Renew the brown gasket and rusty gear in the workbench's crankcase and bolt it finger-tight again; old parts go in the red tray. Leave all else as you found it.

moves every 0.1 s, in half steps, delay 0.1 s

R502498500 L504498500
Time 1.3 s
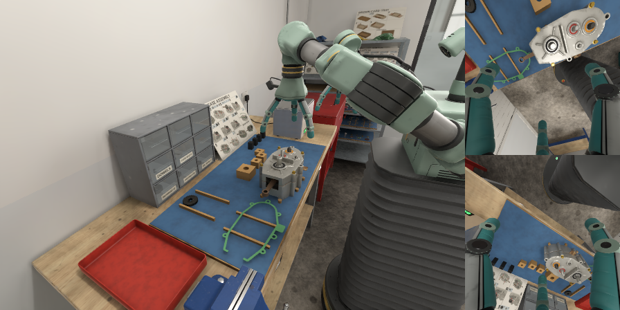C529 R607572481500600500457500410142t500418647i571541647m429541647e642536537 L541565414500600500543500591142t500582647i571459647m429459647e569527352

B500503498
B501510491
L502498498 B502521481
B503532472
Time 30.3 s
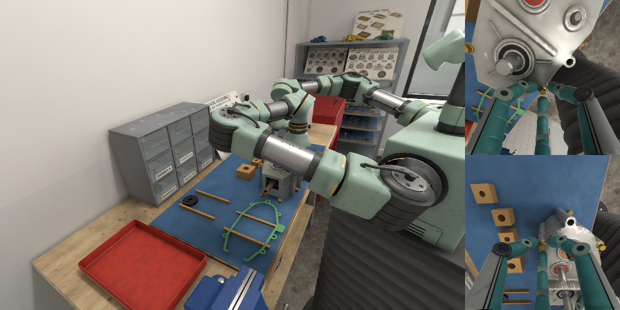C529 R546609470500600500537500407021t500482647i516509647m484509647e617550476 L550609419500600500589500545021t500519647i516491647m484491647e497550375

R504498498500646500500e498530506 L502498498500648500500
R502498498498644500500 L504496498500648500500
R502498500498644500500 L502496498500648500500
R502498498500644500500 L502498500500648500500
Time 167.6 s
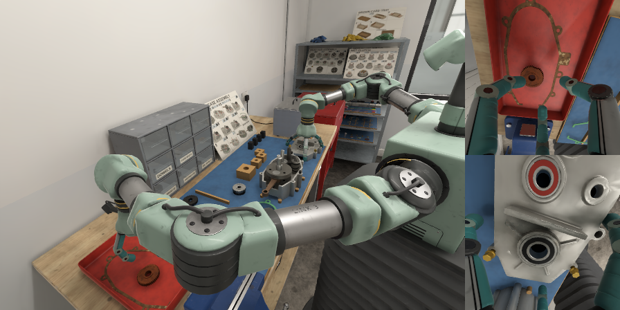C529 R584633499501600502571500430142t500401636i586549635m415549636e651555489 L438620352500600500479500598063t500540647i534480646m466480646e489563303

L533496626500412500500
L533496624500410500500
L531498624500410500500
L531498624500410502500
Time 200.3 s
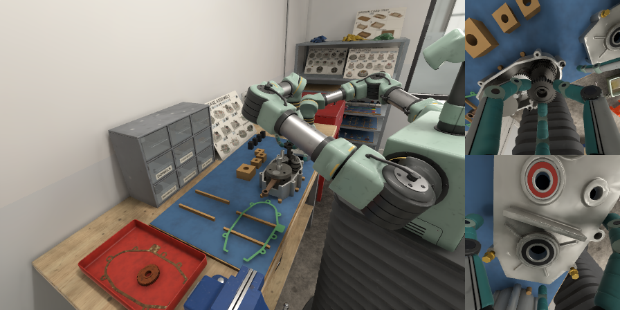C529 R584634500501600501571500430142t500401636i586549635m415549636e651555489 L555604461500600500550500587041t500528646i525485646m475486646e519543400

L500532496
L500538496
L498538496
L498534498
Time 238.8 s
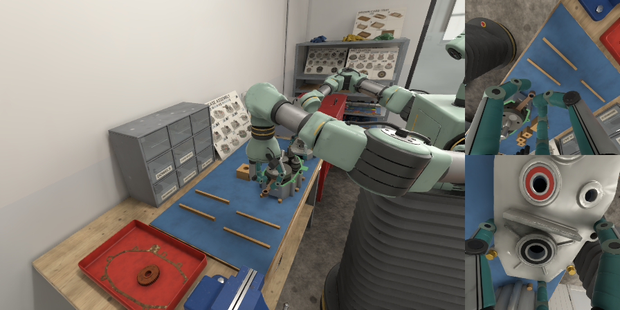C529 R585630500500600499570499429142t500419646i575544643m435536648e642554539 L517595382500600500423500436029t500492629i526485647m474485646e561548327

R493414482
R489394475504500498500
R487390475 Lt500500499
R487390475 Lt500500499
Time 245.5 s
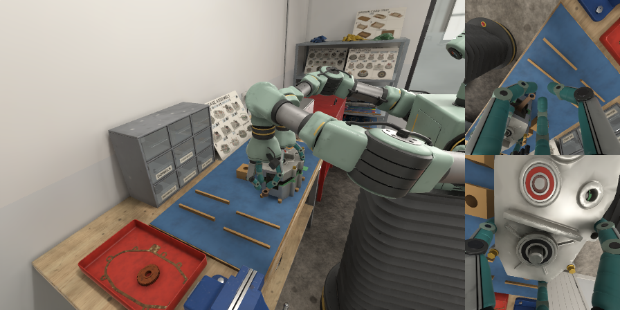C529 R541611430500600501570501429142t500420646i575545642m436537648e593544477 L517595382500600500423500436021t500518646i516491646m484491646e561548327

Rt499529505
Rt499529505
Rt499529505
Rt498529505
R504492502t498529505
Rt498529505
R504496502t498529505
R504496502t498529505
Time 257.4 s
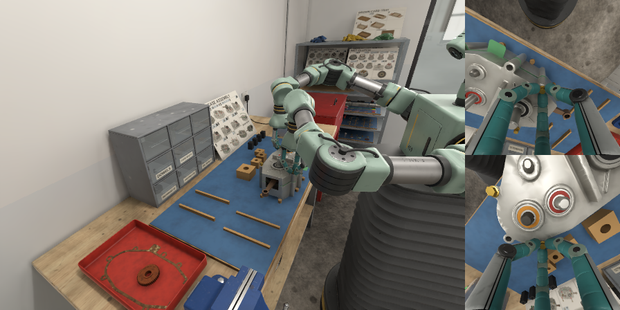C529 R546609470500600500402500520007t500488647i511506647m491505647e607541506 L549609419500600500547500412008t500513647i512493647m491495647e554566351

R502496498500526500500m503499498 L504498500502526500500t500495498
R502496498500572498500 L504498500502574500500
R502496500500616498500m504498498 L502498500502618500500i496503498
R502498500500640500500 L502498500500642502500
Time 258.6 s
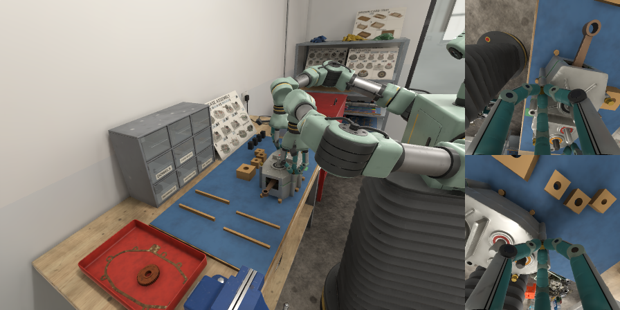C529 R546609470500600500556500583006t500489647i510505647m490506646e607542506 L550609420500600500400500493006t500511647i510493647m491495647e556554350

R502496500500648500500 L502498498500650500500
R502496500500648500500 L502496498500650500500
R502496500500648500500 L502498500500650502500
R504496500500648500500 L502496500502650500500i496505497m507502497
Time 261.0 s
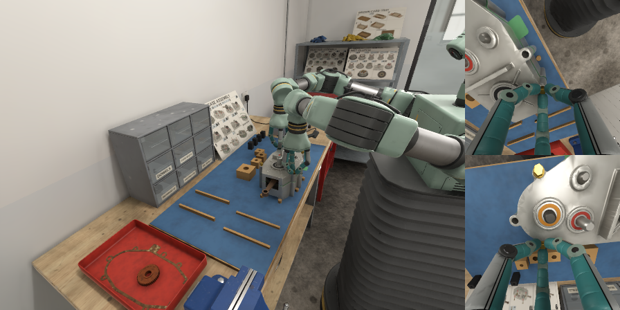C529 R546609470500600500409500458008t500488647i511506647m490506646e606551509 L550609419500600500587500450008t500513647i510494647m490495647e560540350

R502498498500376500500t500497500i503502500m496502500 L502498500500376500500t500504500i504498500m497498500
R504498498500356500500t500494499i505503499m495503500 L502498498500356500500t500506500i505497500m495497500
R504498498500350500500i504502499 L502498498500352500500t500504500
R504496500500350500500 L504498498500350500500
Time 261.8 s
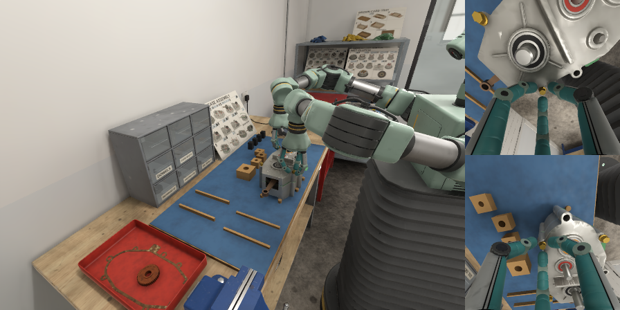C529 R546609470501600500543500410021t500481646i516509646m485509646e606546507 L550609420500600500549500587021t500519647i516490647m484491647e558544350

R502498498498350502500 L502498498500350500500
R504498500500350502500 L502496498500350500500
R504498500500348500500 L504498498500350500500
R504496498500348500500 L504498500498348500500
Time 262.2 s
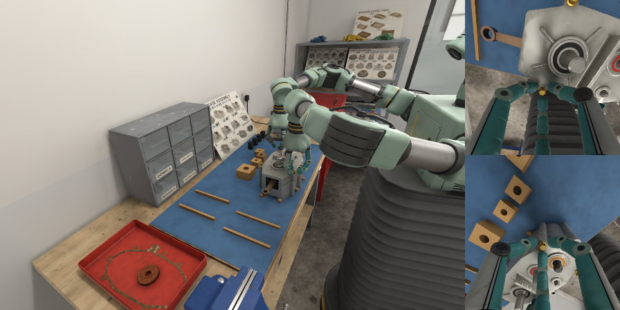C529 R546609470500600499597500476021t500481646i516509646m484509646e607545507 L550609419500600500463500593021t500519647i516491647m484491647e557548349

R502496498500350500500 L504498500498348500500
R502496498500350502500 L502498500498350500500
R502498500500350502500 L502498500500350500500
R504498500500350502500 L502498500500350500500
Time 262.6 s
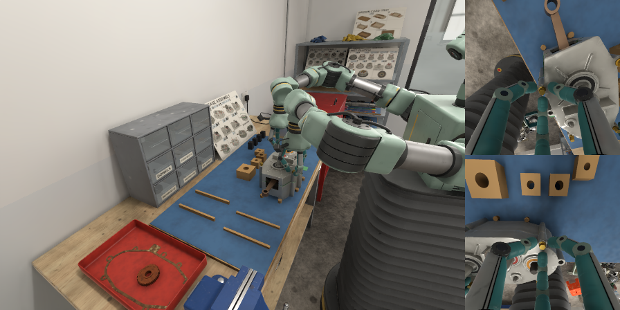C529 R546609470500600500580500560021t500481646i516509646m484509646e607543506 L550609420500600500405500530021t500519647i516491647m484491647e556551349

R504498500500350500500 L502498498500350500500e492536504
R504498500500350500500 L504496498500350500500
R502498498500348500500 L502498498500350500500
R502498500498350500500 L502498500500350500500
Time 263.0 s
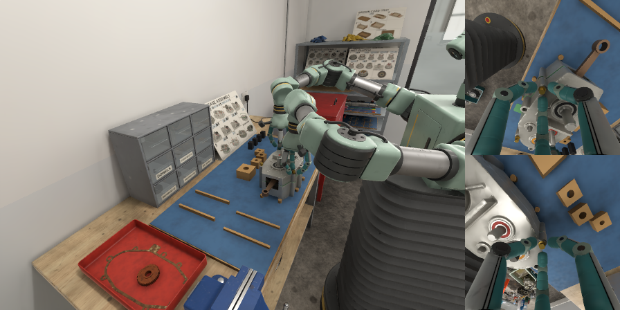C529 R546609470500600500492500600021t500481646i516509646m484509646e607542506 L550609419500600501423500436021t500519647i516491647m484491647e555557349

R502496498500350500500 L502498500498350500500
R502496500500350500500 L504498500498350500500
R502496498500350500500 L504498500500350500500
R504498500498350500500 L504498498500350500500
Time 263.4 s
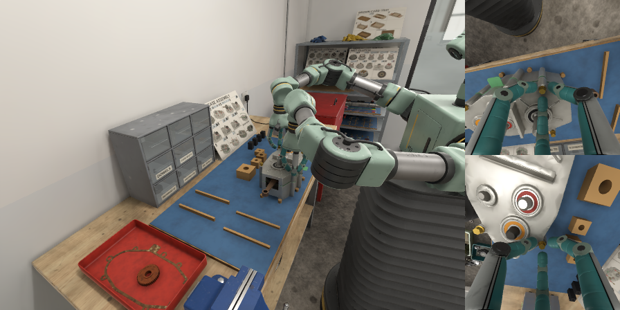C529 R546609470500600500424500566021t500481646i516509646m484509646e607541505 L550609420500600500490500400021t500519647i516491647m484491647e554561350

R502498500498376500500 L502496498500376500500
R502498500500422500500 L502498498500422500500
L502498500
hold
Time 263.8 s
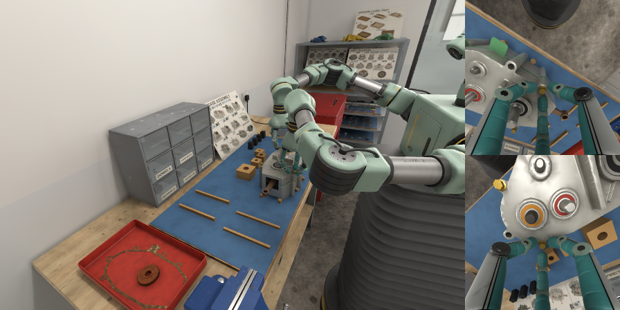C529 R546609470501600500400501505021t500481646i516509646m484509646e607540505 L550609419500600500554500416021t500519647i516491647m484491647e554566351

hold
hold
Rt500505500i496498500m503498500 Lt500494500i495503500m505502500
hold
Rt500505500i496498500 Lt500494500i495503500m505503500
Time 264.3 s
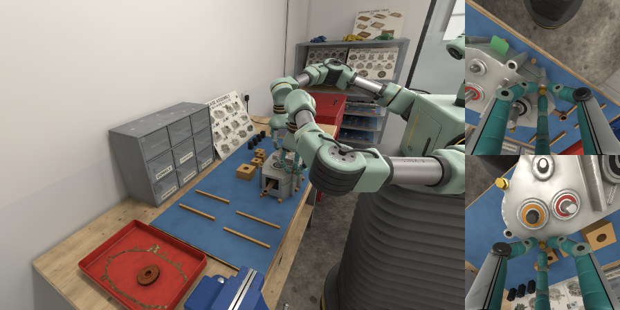C529 R546609470501600500400501504018t500484646i515509647m485509646e607540505 L550609420500600500555500416017t500516647i514492647m486492647e554566351

Rt500505500i496497500m503498500 Lt500494499i495503499m505503499
Rt500505500i496497500m503498500 Lt500499499i495503499m505503499
Rt500499500i496497500m503498501 Li499501500m503502500
Ri500500499m504498500 Lt500495497i495503497m504503497
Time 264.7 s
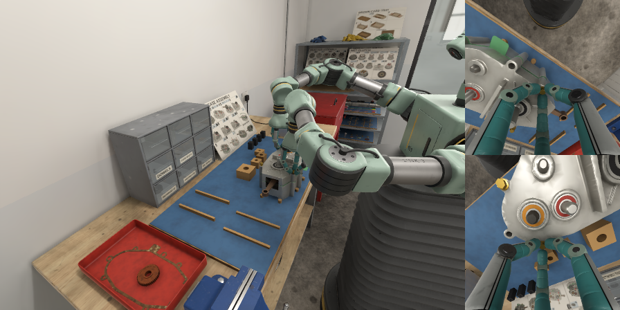C529 R546609470501600500400501504009t500487647i511506647m489506647e607540505 L550609419500600500555500416009t500513647i511494648m490494647e554566351

Ri500500499m504498500 Lt500493497i494504496m506503496
Rt500502499i497498498m502499499
Rt500506498i493496497m505497497 Lt500494498m505503497
R504498498500526500500t500505498m504498497 L502496500500526500500
R504498500500570500500i494497498 L502496500500572500500
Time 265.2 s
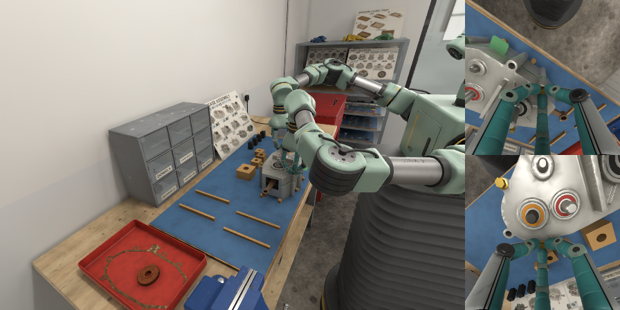C529 R546609470501600500400501504008t500487647i511506647m490505647e607540505 L550609419500600500555500416007t500512647i510494647m490494646e554566351

R504498500500614500500 L502496500500618500500
R504498500500638500500m504497498 L502496498500642500500
R504498500500644500500m504496498 L502496498500648500500
R504498500500644500500i493498497 L502496498500648500500
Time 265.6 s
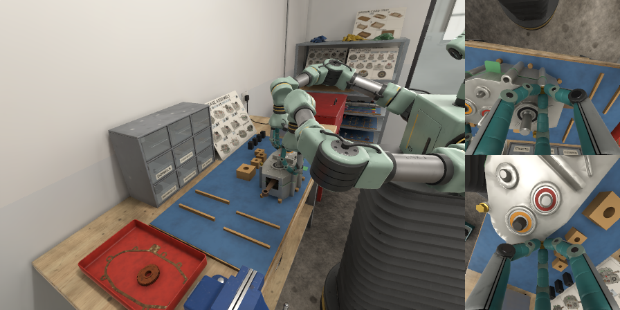C529 R546609470501600500416501554007t500488646i510505647m491506646e607541505 L550609419500600500503500400006t500511647i509494646m490495646e554562350

R504498498500644500500t500504499 L502496500500648500500
R504498498502644500500 L502496500502648500500i496506497m505501498
R504498498502646500500m504495497 L502496500502648500500
R502498500502646500500i492499496 L502496498502648500500e504482500
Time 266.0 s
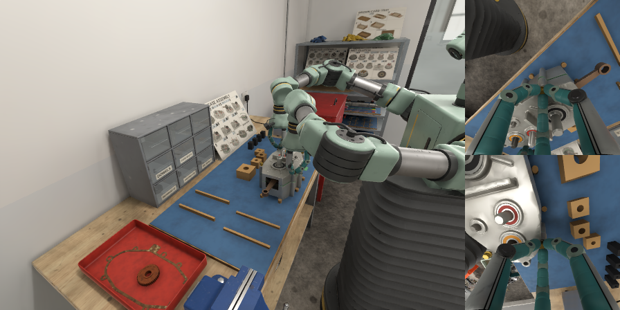C529 R546609470500600499486501599006t500488646i510505647m491506646e607542506 L550609419500600500425500434006t500511647i509493646m490495646e555556350

R502498500500646500500 L502496498500650500500
R502500500500644500500 L502496500500650500500
R504498500500644500500t500504498i493499497m504496498 L502496500500650502500
R504498498500644500500 L502496500502648502500m506502497
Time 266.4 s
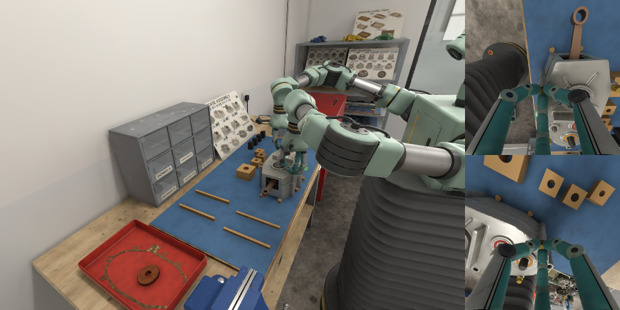C529 R546609470500600500566500575006t500488647i509505646m490506646e607543506 L550609419500600500401500516006t500511647i510494646m490495646e556552349

R502498498500644500500 L502498498502648500500
R502498498500644500500 L502496498500648500500
R502498500500646500500 L502496498500648500500
R502498500502646500500 L502496498500648500500
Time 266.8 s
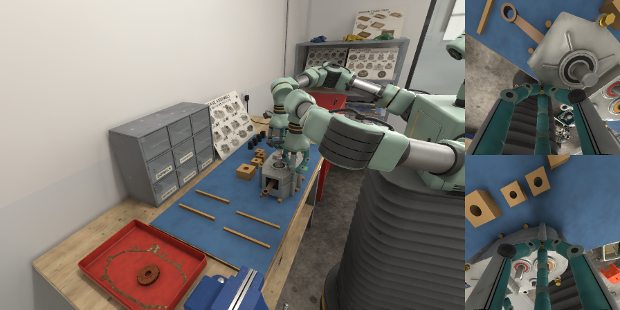C529 R546609470500600499600500501006t500488646i508506646m490506647e607544507 L550609419500600500449500586006t500511647i510494646m490495646e557548349

R502498500502646498500 L502496498500650500500
R502498500500644498500 L502496500500650500500
R502498500500644500500 L502496500502650500500i495504497m507501497
R502498500500644500500 L502498500502648500500
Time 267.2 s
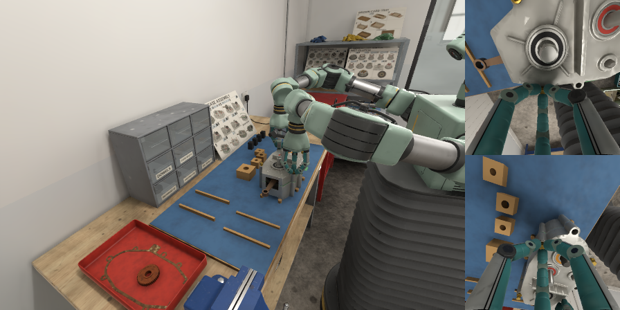C529 R546609470501600500566499425006t500489646i508506646m490506647e606545507 L550609419500600500534500594006t500511647i510495646m490495646e558545350

R502498500502646500500i495497498 L502496500502648500500
R502498500500646500500 L502496500500648500500
R502498500500646500500 L502496500500648500500
R502498500500644500500i494497497m506495497 L502498500500650500500
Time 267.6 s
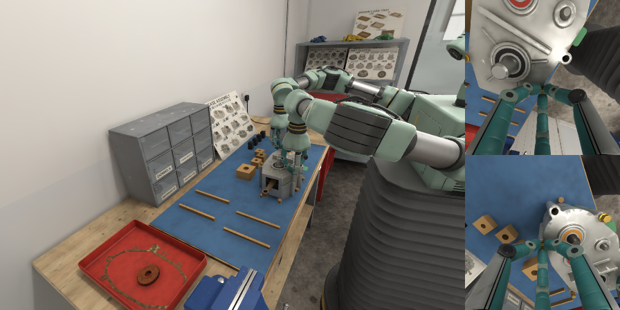C529 R546609470500600500476500403006t500489646i509506647m490506647e606548508 L550609419500600500597500524006t500511647i510495646m491494646e559542350

R502498500500644500500 L502496500500650500500
R502498500500644500500 L502496500500650502500
R504498502500620500500t499503499m505496497 L502496500500622500500
R504498502500574500500 L502498500500576500500
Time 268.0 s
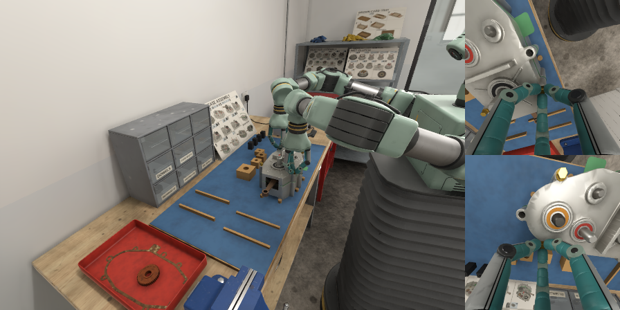C529 R546609470500600500416500445006t500489646i509506647m491506647e606550508 L550609419500600500586500449006t500511647i510495646m491494646e560540350

hold
hold
R504498500 L502496500i494503497m505502498
hold
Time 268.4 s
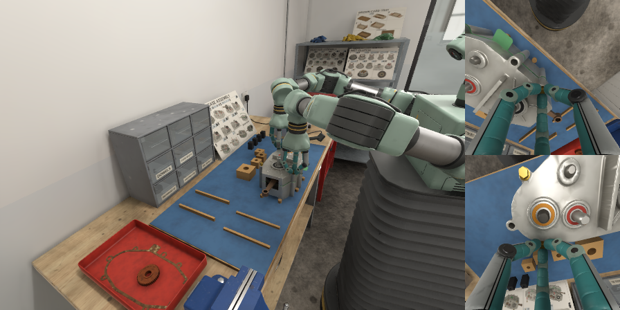C529 R546609470500600500403500475006t500489647i509506647m491506647e606551509 L550609419500600500565500424006t500511647i510495646m491494646e560540350

R504498500500496500500t500501499i496499498m502498498 L502496500500496500500t500498499i497501499m502501499
R504498500500488500500t500499500i500499500m500499500 L502496500500488500500t500499500i500501500m500500499
R504498500500460500500t500498500i501501500m499501500 L502496500500460500500t500501500i501499500m499499500
R504498500500418500500t500497500i502501500m498501500 L502498500500416500500t500503500i502499500m498498500
R504498500500382500500t500496500i503502500m497502500 L502498500500380500500t500504499i503498499m497498500
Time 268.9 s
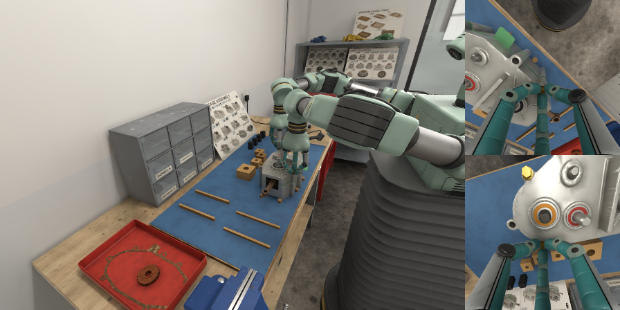C529 R546609470500600500405500469008t500487647i510506647m490507647e606551509 L550609419500600500570500429008t500512647i511495647m490494646e560540350

R502498500500362500500t500495500i506503499m494503500 L504498500500360500500t500506499i505497500m495497500
R502498498500358500500i506502499 L504498498500354500500i504497500m495498500
R502498498500358500500i504501500 L504498498500354500500
R502496498500358500500i501500500m499500500 L502498498500354502500
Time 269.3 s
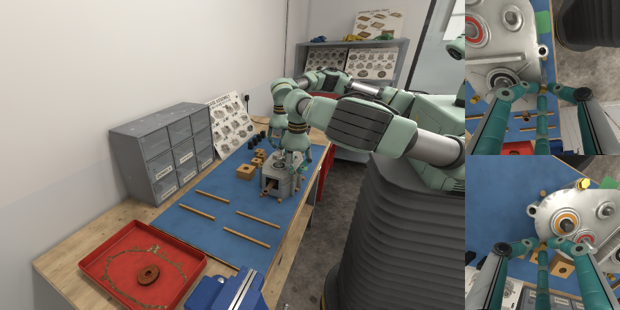C529 R546609471500600500451500413019t500482646i515509647m485509647e606548508 L550609420500600500600500496019t500518646i515492647m486491646e559541350

R502496500500356502500 L502498500500354502500t500499500
R502496500500356502500 L502498498500352500500t500499500e492522502
R504498500500358502500 L502498498500352500500
R504498498500358500500 L502498498500352500500
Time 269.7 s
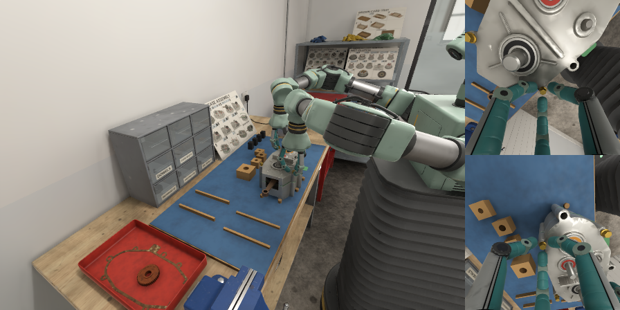C529 R546609470500600500533500405021t500482646i517509647m484509647e607546507 L550609419500600500568500573021t500518646i516491647m484491646e559543350

R504498498500358500500 L502498500500354500500
R502498498500358500500 L504498500500354500500
R502496500500358500500 L502496498500354500500
R502496498500358500500 L504496498500354500500
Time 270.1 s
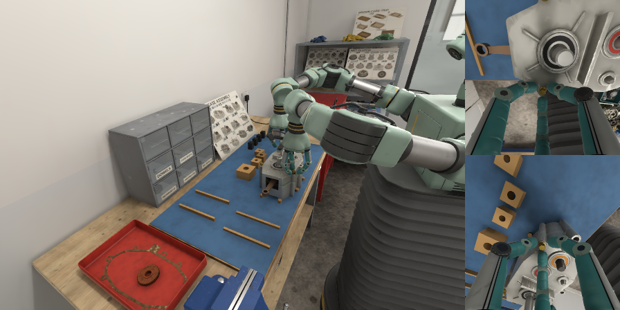C529 R546609470500600500596500471021t500482646i517509647m484509647e607544507 L550609419500600500477500597021t500518646i516491647m484491646e557547349

R502496500500356500500 L502498498500354500500
R502498498498356500500 L504498500500354500500
R502498500498356502500 L502498500500352500500e492530506
R504498500498358502500 L502498500500352500500
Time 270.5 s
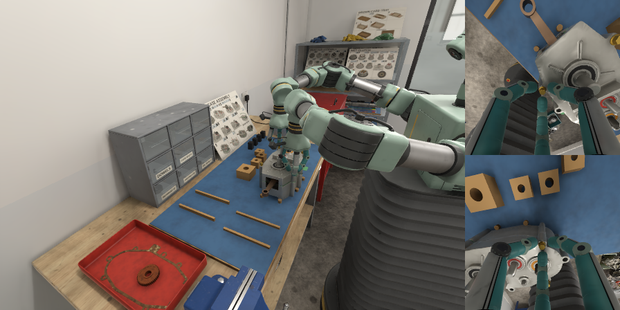C529 R546609470501600500590499543021t500482646i517509647m484509647e607543506 L550609419500600500417500555021t500518646i516491647m484491646e557550349

R504498500500358502500 L502498500500352500500
R504498498500358500500 L502498500500354500500
R502498498500358500500 L504498500500354500500
R502496498500358500500 L504498498500354500500
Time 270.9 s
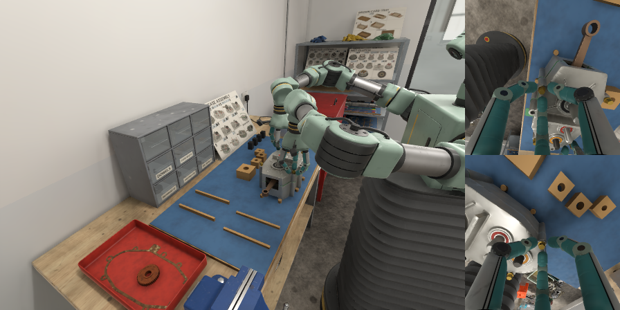C529 R546609470500600500528500596021t500482646i517509647m484509647e607542506 L550609419500600500404500472021t500518646i516491647m484491646e556554349

R502496500500358502500 L504498498500354500500
R504496500500358502500 L502498498500354500500
R504498500500358500500 L502498500500354500500
R504498500500356500500 L502498500500354498500
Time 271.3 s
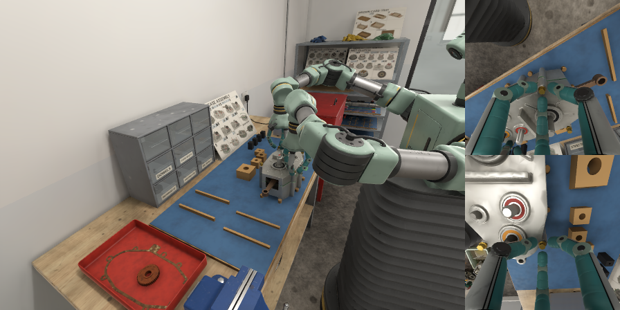C529 R546609470500600500447500585021t500482646i517509647m484509647e607541506 L550609419499600500459500409021t500518646i516491647m484491646e555559349

R502498498500356500500 L502498500500352498500
R502498500500382500500 L502498498500378500500
R502498500500428500500 L502498500500424500500
hold
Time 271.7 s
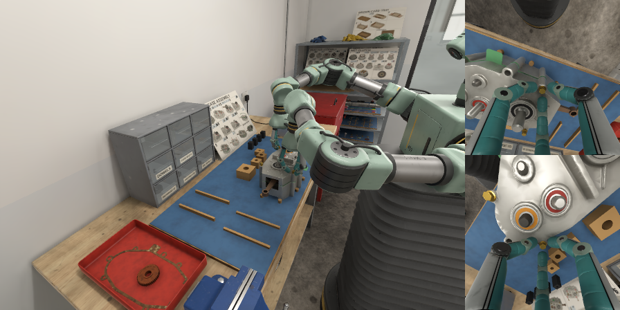C529 R546609470500600500402500519021t500482646i517509647m484509647e607540505 L550609419500600500542500409021t500518646i516491647m484491646e554564350

hold
hold
Rt500504500i496498500m504498500 Lt500496500i496502500m503502500
R502498498500500500500t500505500m505497500
Rt500505500i495498500 Lt500496500i495502500m503502500
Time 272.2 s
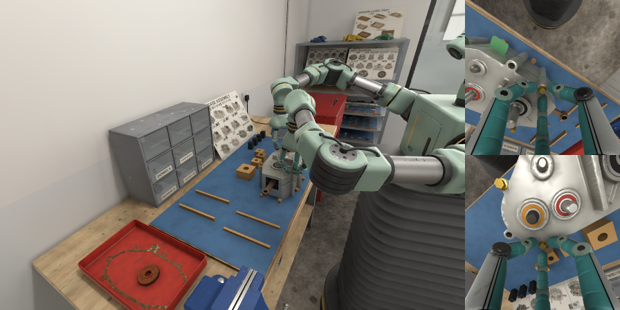C529 R546609470500600500400500506020t500482646i516509647m485509647e607540505 L550609420500600500553500416020t500517646i516491647m485491646e554565351

Rt500505500i495497500m505497500 Lt500496500i495503500m504502500
Rt500505500i495497500m505497500 Lt500496500i495503500m504502500
Rt500501500i495497500m505497500 Lt500498500i495503500m504502500
Rt500502499i496498498m504498498 Lt500501500i499500499m504502500
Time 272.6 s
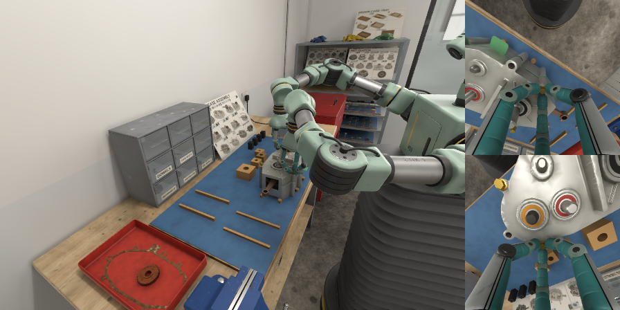C529 R546609470500600500400500506008t500488647i511507647m490506648e607540505 L550609419500600500553500415009t500513647i511494647m489493646e554565351

Rt500505497i494496495m507496495 Lm504503500
Rm506496495 L502498498t500496498i494504497m503502498
Ri494497496 Lt500494498
R504496500500508500500t500504498m505497497 L504498498500508500500
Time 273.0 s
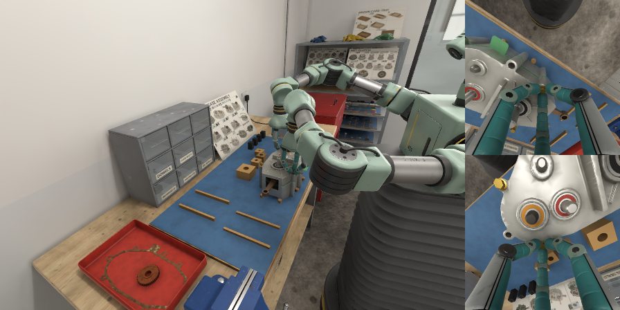C529 R546609470500600500400500506007t500488647i511506646m491505647e607540505 L550609420500600500553500415008t500514647i510494647m491495647e554565351

R504496500500548500500 L504498498500548500500e500498502
R504496500500594500500 L502498498500596500500m504502498
R502496498500628500500 L502498498500632500500i495505497
R502496498500640500500 L502498500500646502500
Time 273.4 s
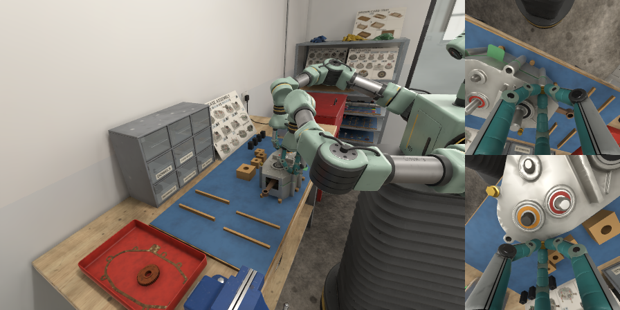C529 R546609470501600500404501528007t500489646i511506646m491506647e607541505 L550609419500600500533500406007t500512647i509493647m490494646e554564350

R502496498500644500500 L502498500500648502500
R502496500502644500500 L502496498500648502500i494506496m505503497
R502496500502644500500 L502498498500648500500
R502496500502644500500 L502498498500648500500i494506496
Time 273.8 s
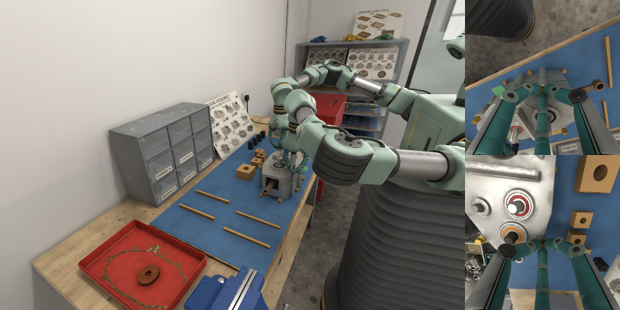C529 R546609470501600499456501590007t500488647i511506646m491505647e607541505 L550609420500600500449500414006t500512647i509494647m491494646e555558350

R502496498500644500500 L502498498500648500500
R502496500500644500500 L502498498500648500500
R502496500500644500500 L502498498500648500500
R502496500502644500500i496497498 L502498500500648500500
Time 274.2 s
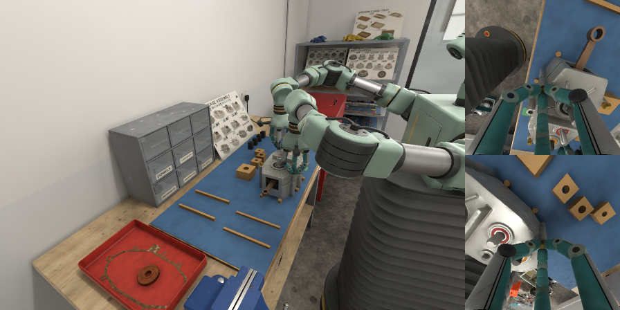C529 R546609470501600499548500588007t500488647i510506646m491505647e607542506 L550609419500600500400500495006t500512647i509494647m490495646e556552349

R502496500502644500500 L502496500500650500500
R502496500502644500500 L502496500500650500500i495506497m506502497
R502496500500646500500 L502496500502650500500
R502496500500646500500 L502498500502648500500
